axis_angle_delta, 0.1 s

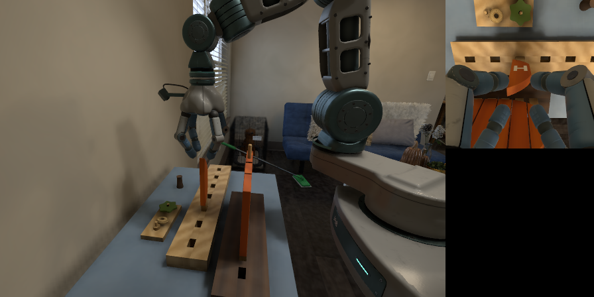R 472 -142 215, 0 0 -100, -74 -67 0, 45, tips 0 -32 157, 32 0 158, 0 32 158, -32 0 158. Base. Camera 374 371 405, 9 -94 -34, -100 -10 1

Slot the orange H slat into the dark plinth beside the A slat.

position: 0.0 -0.1 -3.2; rotation: -0.38 -0.93 0.01 0.2; gripper: 4.2; thumb: 0.0 0.3 0.0; index: -0.3 0.0 0.0; middle: 0.0 -0.3 0.0; ring: 0.4 0.0 0.0
base: 0.0 0.0 0.0
